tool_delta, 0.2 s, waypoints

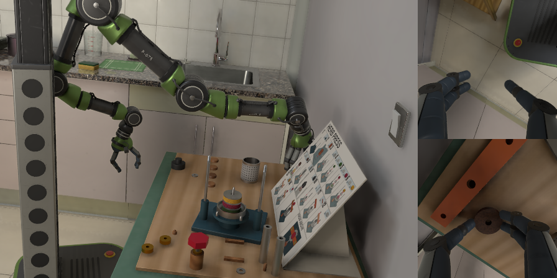R 367 644 1481, -1 100 -1, -70 -1 -72, 41, tips 0 -29 145, 12 28 146, -12 28 147. L -281 860 1853, 23 97 8, -92 25 -30, 59, tips 0 39 145, 12 -37 146, -12 -37 146. Base. Camera 1500, 3 35 94, 100 -9 0

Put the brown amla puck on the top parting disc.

R498527471500500502486t500508498i500493498m500493498 L500500500500500500501t500500500i500500500m500500500 B500500500
